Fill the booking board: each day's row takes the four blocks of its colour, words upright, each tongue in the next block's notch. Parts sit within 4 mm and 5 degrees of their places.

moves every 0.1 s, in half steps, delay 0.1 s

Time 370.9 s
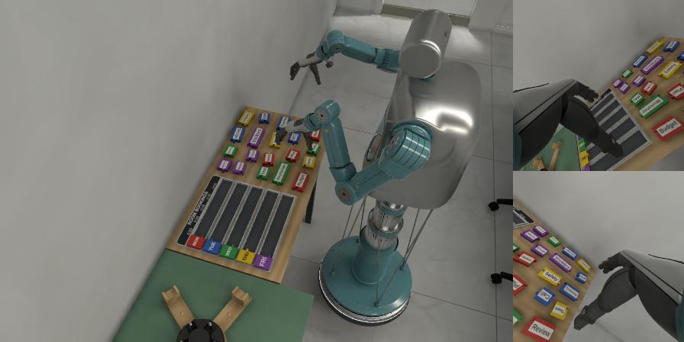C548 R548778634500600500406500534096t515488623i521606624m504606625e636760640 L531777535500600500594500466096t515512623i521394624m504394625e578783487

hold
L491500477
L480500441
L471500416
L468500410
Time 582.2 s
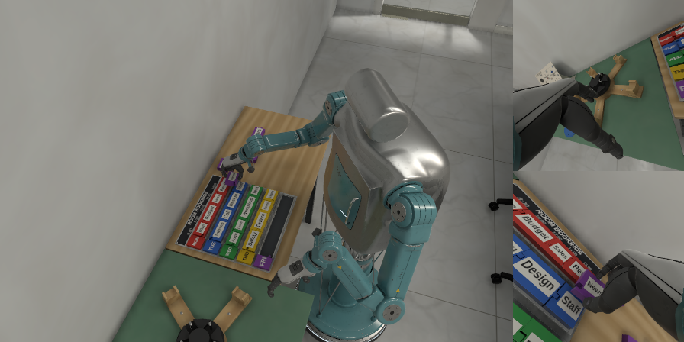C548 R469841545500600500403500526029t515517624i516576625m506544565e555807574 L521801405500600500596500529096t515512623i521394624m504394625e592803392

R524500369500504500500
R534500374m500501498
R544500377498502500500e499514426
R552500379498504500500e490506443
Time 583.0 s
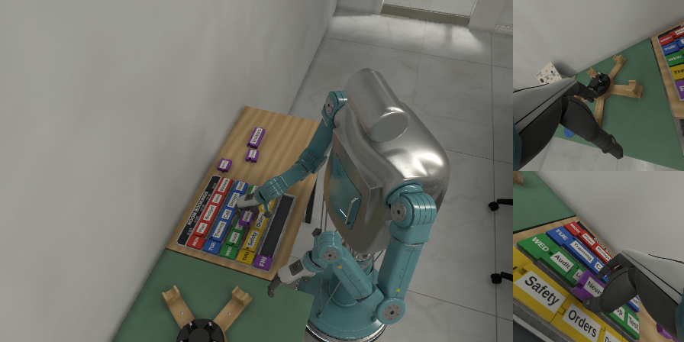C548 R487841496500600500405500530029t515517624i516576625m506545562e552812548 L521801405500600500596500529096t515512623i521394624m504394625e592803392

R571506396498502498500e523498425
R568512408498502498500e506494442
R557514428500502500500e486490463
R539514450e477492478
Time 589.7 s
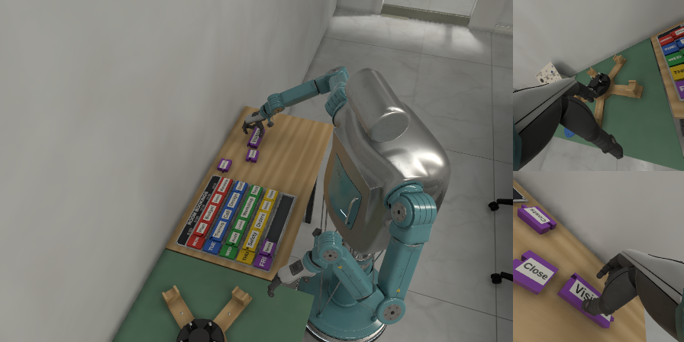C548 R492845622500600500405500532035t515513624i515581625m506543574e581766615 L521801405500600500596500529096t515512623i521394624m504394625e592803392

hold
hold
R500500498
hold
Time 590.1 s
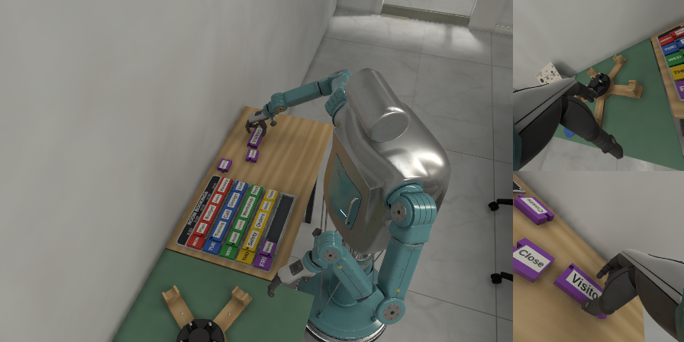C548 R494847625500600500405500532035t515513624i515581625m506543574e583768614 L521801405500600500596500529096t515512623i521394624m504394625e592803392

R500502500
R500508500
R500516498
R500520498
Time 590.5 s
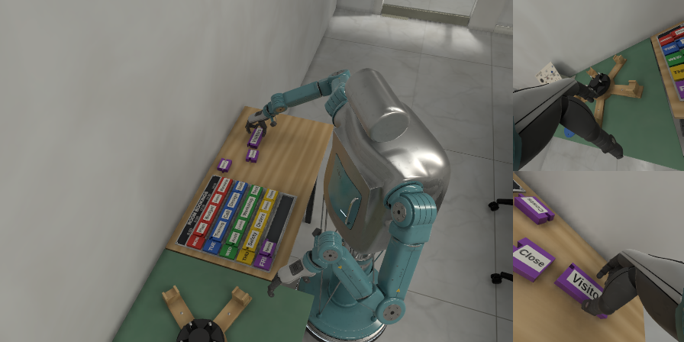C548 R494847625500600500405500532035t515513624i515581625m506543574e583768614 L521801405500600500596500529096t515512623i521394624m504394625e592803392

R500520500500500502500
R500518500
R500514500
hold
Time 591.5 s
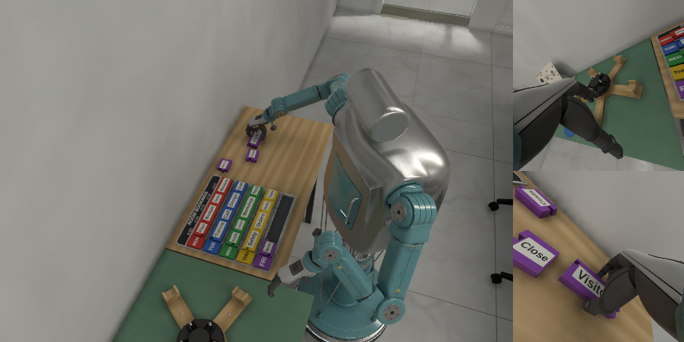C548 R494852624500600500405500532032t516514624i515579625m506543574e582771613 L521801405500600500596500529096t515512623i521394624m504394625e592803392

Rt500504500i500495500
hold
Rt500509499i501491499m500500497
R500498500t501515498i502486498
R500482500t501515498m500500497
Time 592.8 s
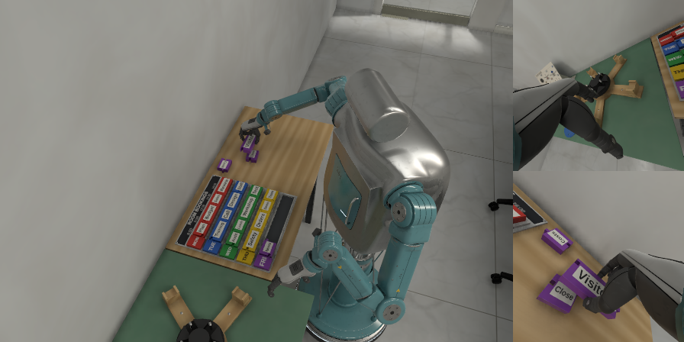C548 R486841602500600500405499532028t515517624i515576625m506543566e580774612 L521801405500600500596500529096t515512623i521394624m504394625e592803392

R486500373m500501498
R496498371
R504500372
R512500373498500498500e467556450
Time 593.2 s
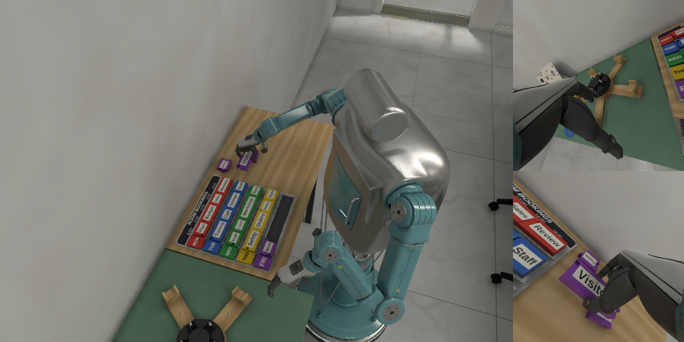C548 R484841572499600500405499532029t515517624i515576625m506544563e570788603 L521801405500600500596500529096t515512623i521394624m504394625e592803392

R518500373e470558442
R526500375e476558434
R532500376e481560425
R536498378e485556419
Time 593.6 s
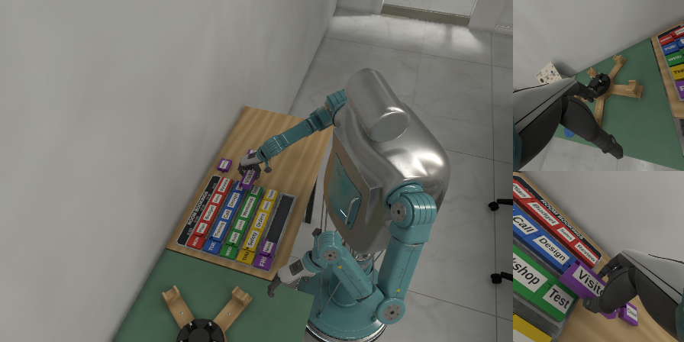C548 R488841549500600500405500532029t515517624i515576625m506544563e566797594 L521801405500600500596500529096t515512623i521394624m504394625e592803392

R540500380e490550413
R546500381e496544412
R550500383e500538408
R554502383e504532408
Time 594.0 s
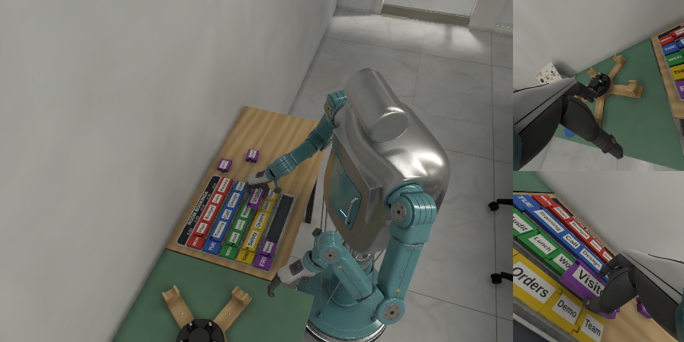C548 R497840524500600500405500532029t515517624i515576625m506544563e563808576 L521801405500600500596500529096t515512623i521394624m504394625e592803392

R556504385e508526408
R555508395e514520415
R552512407e515512425
R541512430e514506445
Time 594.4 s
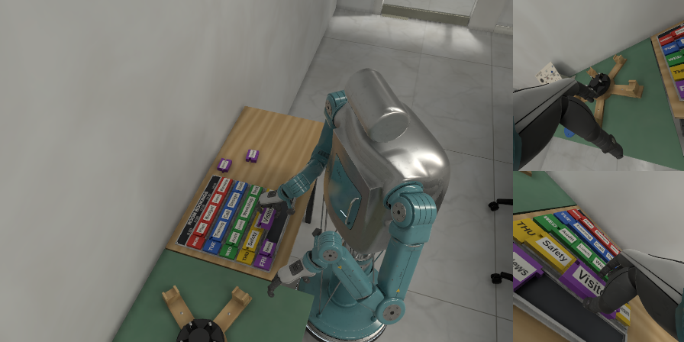C548 R509842498500600500405500532029t515517624i515576625m506544563e566814553 L521801405500600500596500529096t515512623i521394624m504394625e592803392

R527508454t500516498i502484497m500501499e508502462
R514504477
R505502492
hold
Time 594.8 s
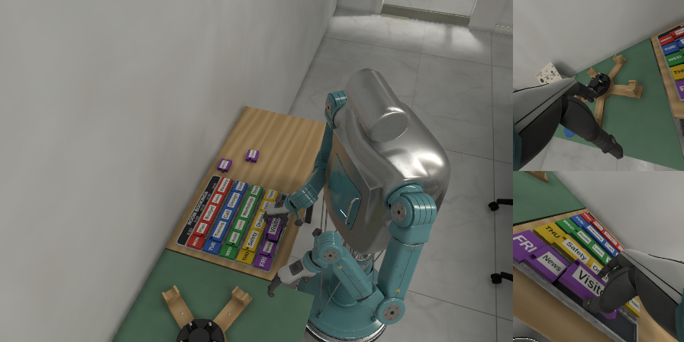C548 R513843492500600500405500532029t515517624i515576625m506545562e567815548 L521801405500600500596500529096t515512623i521394624m504394625e592803392

R500500500500502500500
R500500500
hold
hold
R500504500
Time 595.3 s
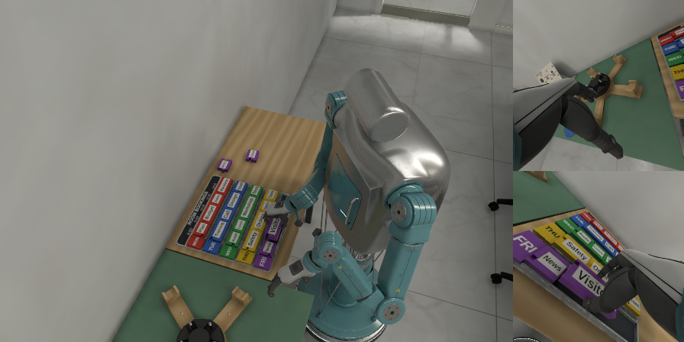C548 R513843492500600500406500533029t515517625i515576625m506545562e567815548 L521801405500600500596500529096t515512623i521394624m504394625e592803392

R500506500498502500500
R500510500
R500512500
R502512500
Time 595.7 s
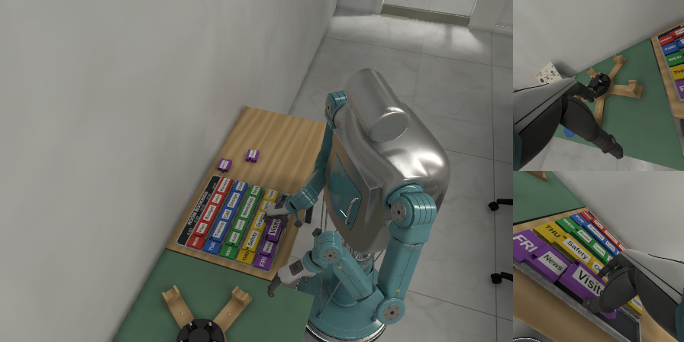C548 R513845492500600499406501534029t515517625i515576625m506545562e568815548 L521801405500600500596500529096t515512623i521394624m504394625e592803392

R500510500
R500510500
R500512500
R500512498
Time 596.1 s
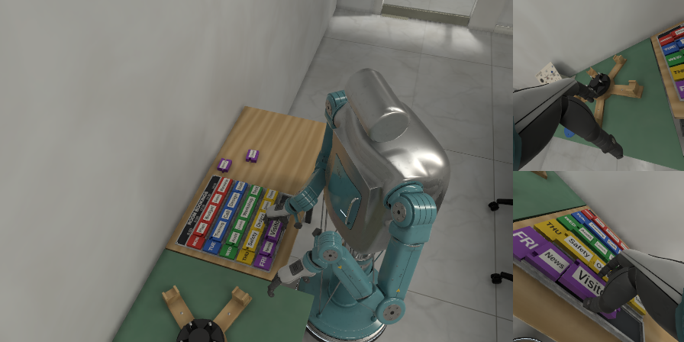C548 R513847492500600499406501534029t515517625i515576625m506545562e568815548 L521801405500600500596500529096t515512623i521394624m504394625e592803392

R500512498
R500512498
R500512500
R500508500
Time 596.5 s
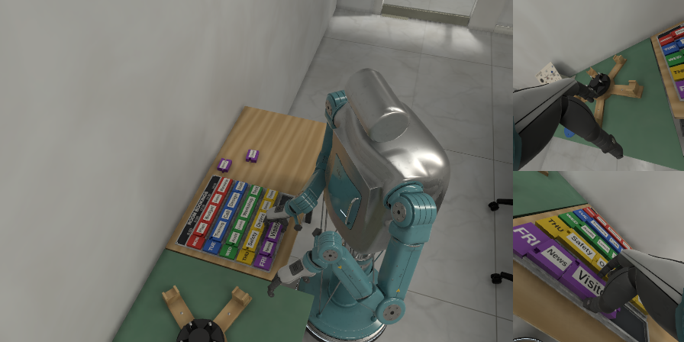C548 R513850492500600499406501534029t515517625i515576625m506545562e569815549 L521801405500600500596500529096t515512623i521394624m504394625e592803392

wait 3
Rt501508499i501492499
Rt500499500i500499500
Ri500501500
Rt500499500i500502500
Rt500499500i500502500
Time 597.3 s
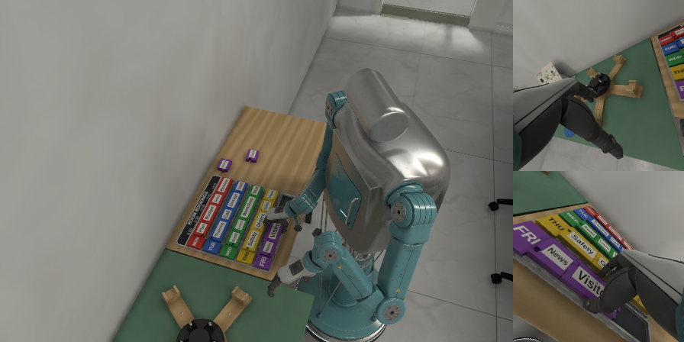C548 R513851492500600499406501534032t515515625i515578625m506545562e569815549 L521801405500600500596500529096t515512623i521394624m504394625e592803392

Rt500497500i500503500
hold
Rm500499503
R500488500m500498507
R500466500t501500500m500498507
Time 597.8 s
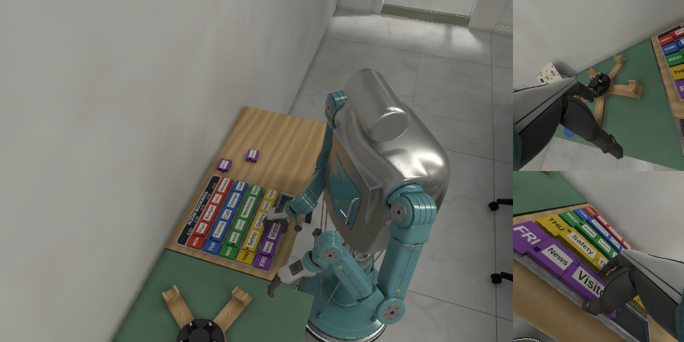C548 R513850491500600499406501534036t515512625i515581625m506544565e569815549 L521801405500600500596500529096t515512623i521394624m504394625e592803392

R493454510m500499507
R482460527m500500505e481498517
R464474556t500501500m500500504
R446484587502498500500
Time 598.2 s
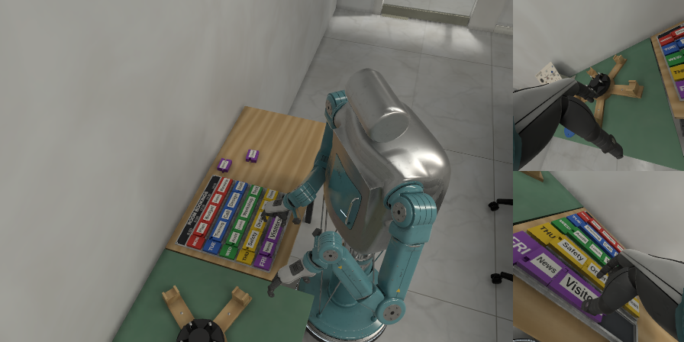C548 R511842495500600499406501534035t515512625i515581625m506543572e567815549 L521801405500600500596500529096t515512623i521394624m504394625e592803392

R433490606
R429496614500498500500e478478591
R429498614e478472593
R429500614e480466587
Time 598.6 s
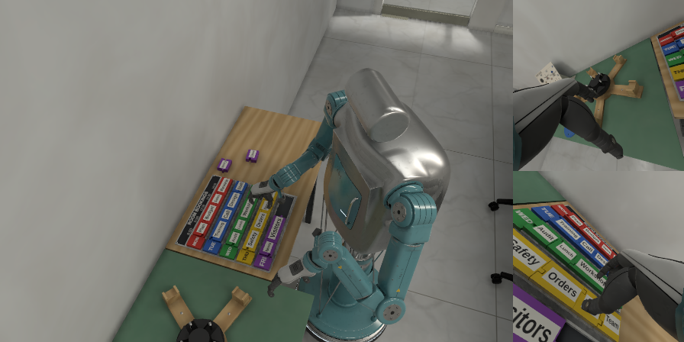C548 R497841517500600499405501532035t515513625i515581625m506543574e563812565 L521801405500600500596500529096t515512623i521394624m504394625e592803392

R429500612502498502500
R431500612
R431500614500498500500
R429500614
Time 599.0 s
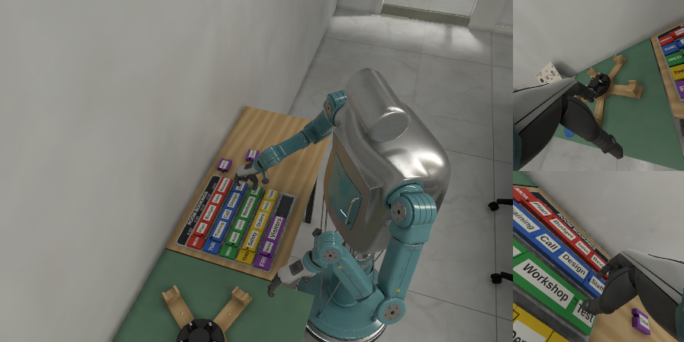C548 R482841541500600500405500531035t515513625i515581625m506543574e559804582 L521801405500600500596500529096t515512623i521394624m504394625e592803392

R429502614500498500500
R431508612e479458549
R435516606e477462539
R440522596502500502500
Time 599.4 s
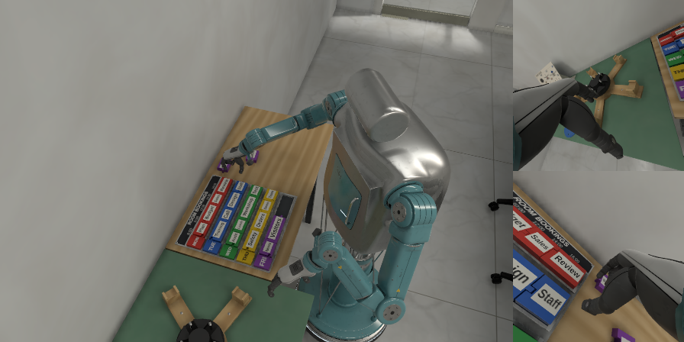C548 R468842565501600499405501530035t515513625i515581625m506543574e555795594 L521801405500600500596500529096t515512623i521394624m504394625e592803392

R451524577
R466520554
R482514529
R493506512
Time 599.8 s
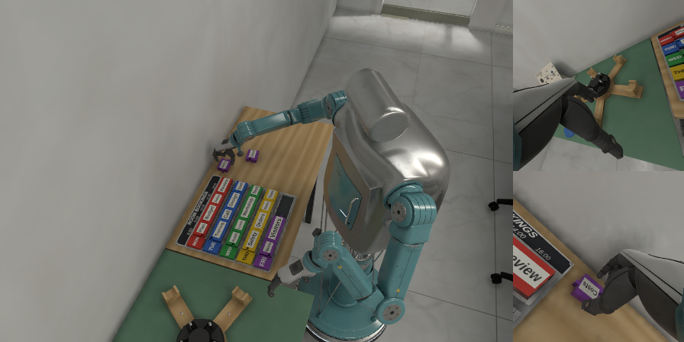C548 R458846580500600500405500530035t515513625i515581625m506543574e551791597 L521801405500600500596500529096t515512623i521394624m504394625e592803392

R500502502500498500500
hold
R500500500500500500500
R500502498
R500506498
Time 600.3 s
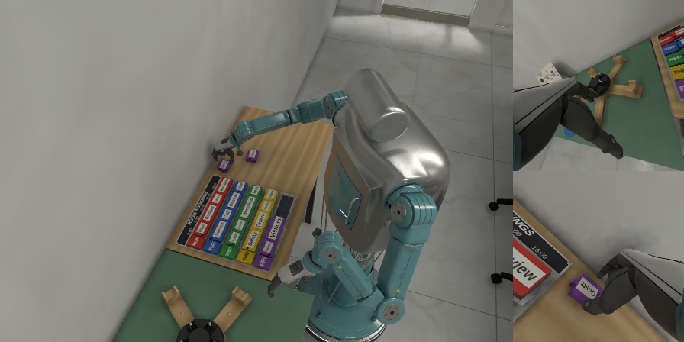C548 R458847580500600500404500529035t515513625i515581625m506543574e551791597 L521801405500600500596500529096t515512623i521394624m504394625e592803392

R502514498
R502518498
R500520500
R500520500
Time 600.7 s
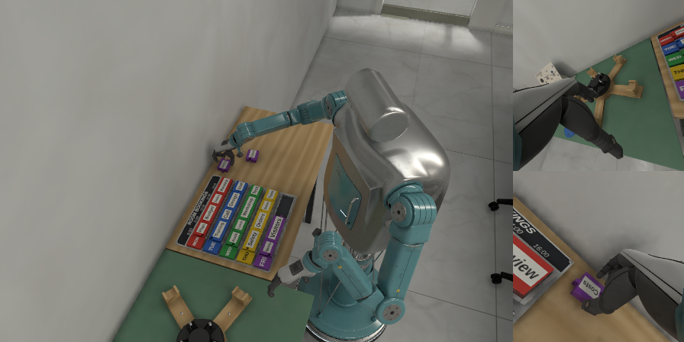C548 R458849580500600500404500529035t515513625i515581625m506543574e551792596 L521801405500600500596500529096t515512623i521394624m504394625e592803392

R500516500
R500510500
hold
hold
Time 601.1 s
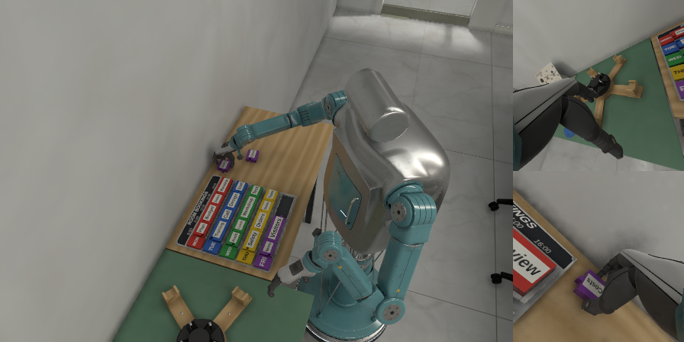C548 R458852580500600500404500529035t515513625i515581625m506543574e551793595 L521801405500600500596500529096t515512623i521394624m504394625e592803392

hold
Rt500505500i500495500
hold
Ri500495500
Rt500501500
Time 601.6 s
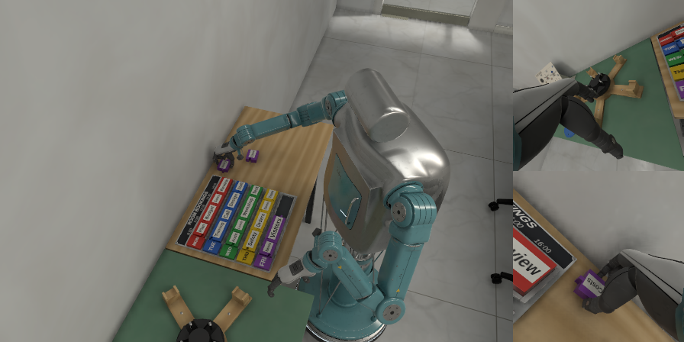C548 R458852580500600500404500529030t515515625i515578626m506543574e551793595 L521801405500600500596500529096t515512623i521394624m504394625e592803392

Rt500507499i501492499m500500499
Rt501513498i502487498m500500497
R500488500t501516497i502485497
R500466500t501517497i502484497m500500497
R504454496500494500500m500500497
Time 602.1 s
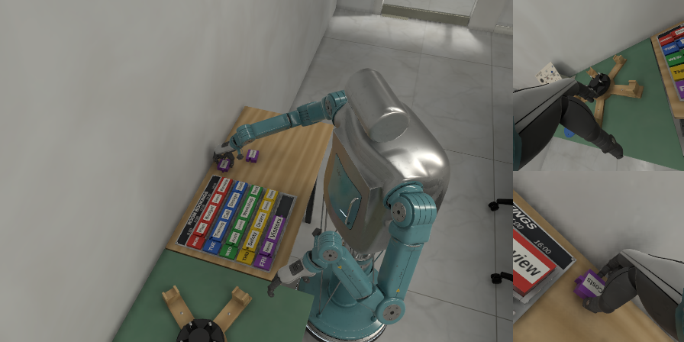C548 R458851580500600500404500529028t515517624i515576625m506543571e551793595 L521801405500600500596500529096t515512623i521394624m504394625e592803392

R515458487500480500500m500500497
R528468472500462500500m500500497
R541472457500442500500
R549478449500430500500m500500497
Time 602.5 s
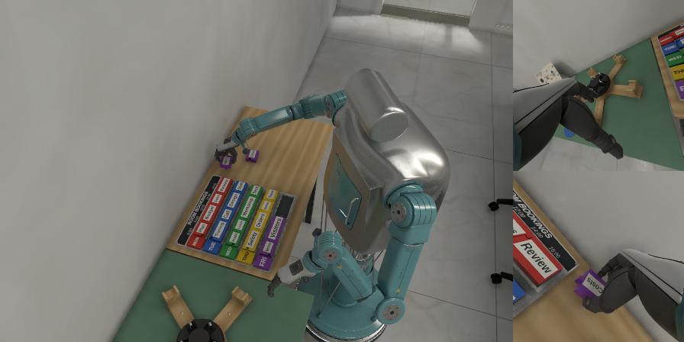C548 R464842574500600500400500504028t515517624i516576625m506543567e554785603 L521801405500600500596500529096t515512623i521394624m504394625e592803392

R552488445500426500500
R552498445498426498500
R552500445498426498500m500501498
R552500447498426500500
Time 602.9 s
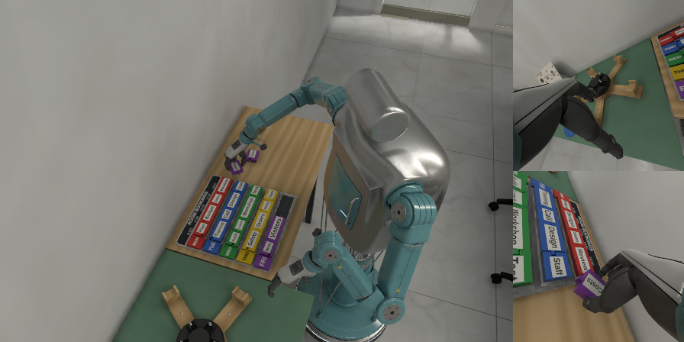C548 R473841564500600500409500458028t515517624i516576625m506543565e555774610 L521801405500600500596500529096t515512623i521394624m504394625e592803392

R552500447498426500500
R552500447500426500500
R552500445500426500500
R552500445498426500500
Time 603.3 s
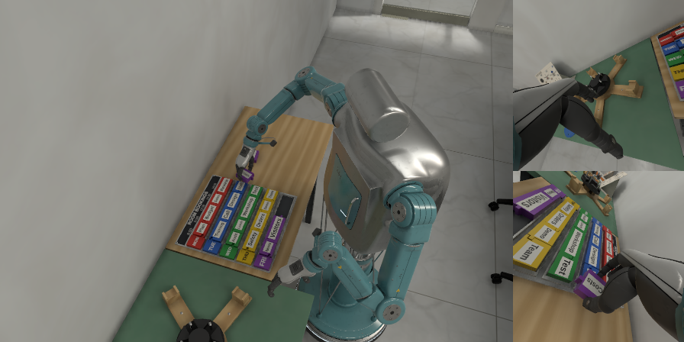C548 R484841553500600501443500418029t515517624i516576625m506544564e549764613 L521801405500600500596500529096t515512623i521394624m504394625e592803392

R552500445498424498500
R552500445500424498500
R552500445500426500500
R552500445500426500500
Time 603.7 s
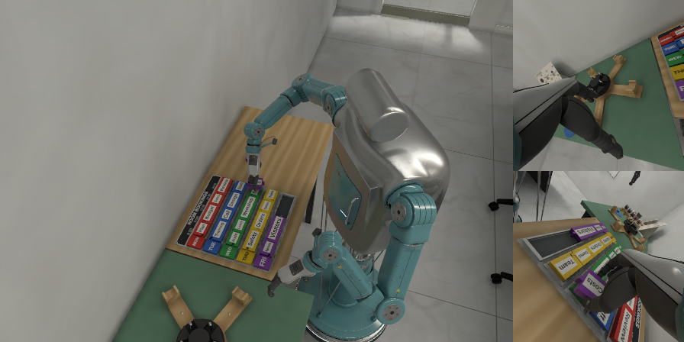C548 R495841542500600500494500400029t515517624i516576625m506544564e546770610 L521801405500600500596500529096t515512623i521394624m504394625e592803392

R552500445500426500500
R552500445500426500500
R552502445500426498500
R552504447500428498500
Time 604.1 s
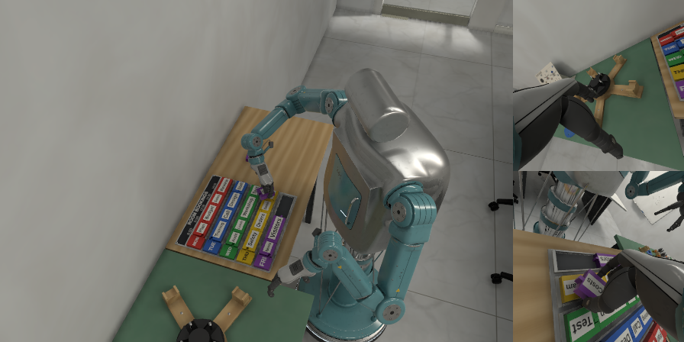C548 R506841530499600500546500411029t515517624i516576625m506544564e540779602 L521801405500600500596500529096t515512623i521394624m504394625e592803392

R550506447500428500500
R549508449500430500500
R545510451500436500500
R537508460500448498500
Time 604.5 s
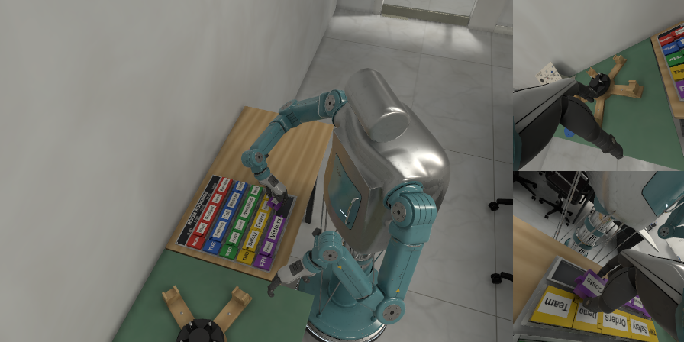C548 R516842519500600500584500446029t515517624i516576625m506544564e533787589 L521801405500600500596500529096t515512623i521394624m504394625e592803392

R526506474500464498500
R515504487500480500500
R506502494
hold
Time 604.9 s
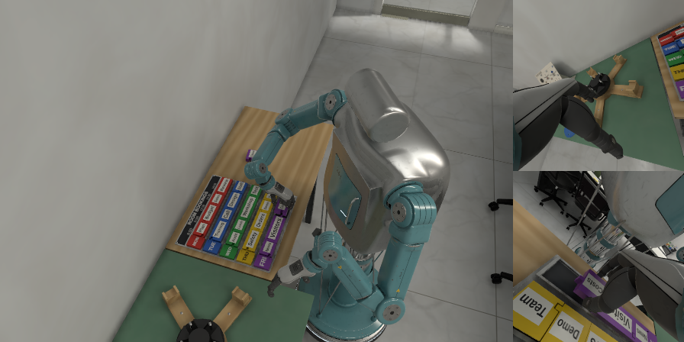C548 R521843514500600500594500467029t515517624i516576625m506544564e529791581 L521801405500600500596500529096t515512623i521394624m504394625e592803392

Rt502516497i501484497m500501499
hold
hold
R500502502
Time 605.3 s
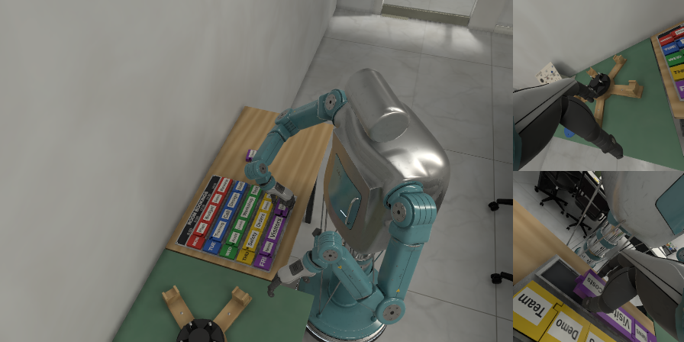C548 R521843514500600500594500467029t516517624i515576625m506545563e529791580 L521801405500600500596500529096t515512623i521394624m504394625e592803392

R500506502
R500510500
R500512500
R500512500
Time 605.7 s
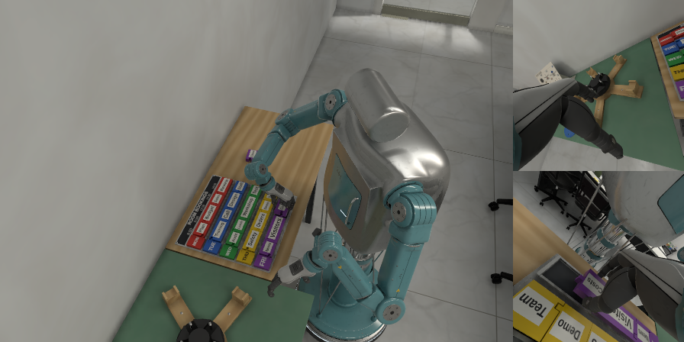C548 R521845514500600500594500467029t516517624i515576625m506545563e529792580 L521801405500600500596500529096t515512623i521394624m504394625e592803392

R500512500
R500512500
R500510500
R500510500
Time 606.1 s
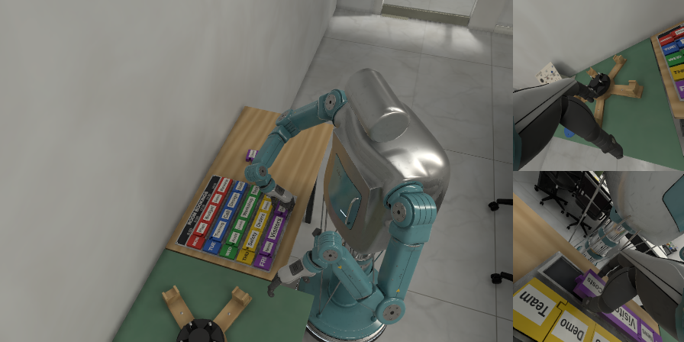C548 R521847514500600500594500467029t516517624i515576625m506545563e530792580 L521801405500600500596500529096t515512623i521394624m504394625e592803392

R500512498
R500512498
R500512500
R498510500
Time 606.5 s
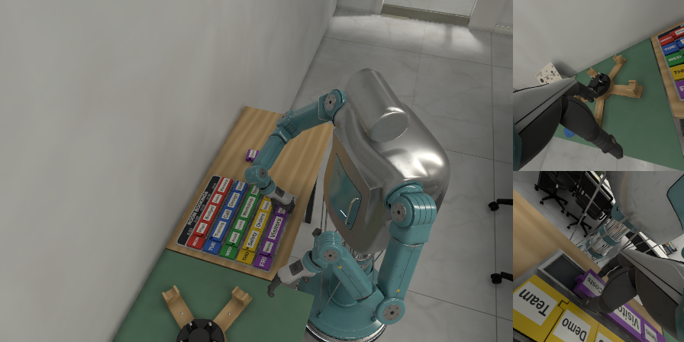C548 R521850514500600500594500467029t516517624i515576625m506545563e530793579 L521801405500600500596500529096t515512623i521394624m504394625e592803392

hold
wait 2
Rt500508499i501492499
Rt500499500i500499500
Ri500501500
